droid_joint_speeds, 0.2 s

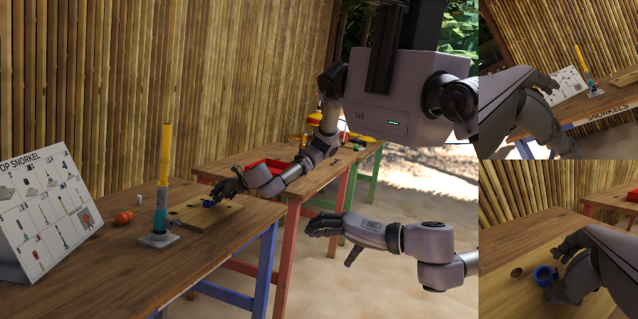R joints -38 29 105 -34 -69 159, 257 -550 55, 58 -28 -76, -39 -92 4, 50, tips 15 14 124, 23 79 126, 5 80 125, -11 40 66, -27 38 59. L joints -13 32 101 -72 57 108, 390 182 202, 17 -64 -75, -52 59 -62, 96, tips 15 12 123, 26 -105 124, 5 -106 125, -16 -106 122, -40 -102 103. Torso joints 489. Base. Camera 1113 832 587, -55 -80 -22, -83 54 11

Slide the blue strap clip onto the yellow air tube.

[0.27, -0.08, -0.28, -0.01, 0.12, -0.10, 0.48, 0.000, 0.000, 0.000, 0.000, 0.000, 0.000, 0.000, 0.000, 0.000, 0.000, 0.000, 0.000, 0.000, 0.000, 0.000, 0.00, 0.01, 0.00, 0.01, 0.00, 0.00, 0.00, 0.000, 0.000, 0.000, 0.000, 0.000, 0.000, 0.000, 0.000, 0.000, 0.000, 0.000, 0.000, 0.000, 0.000, 0.000, 0.000, 0.000, 0.000, 0.00]
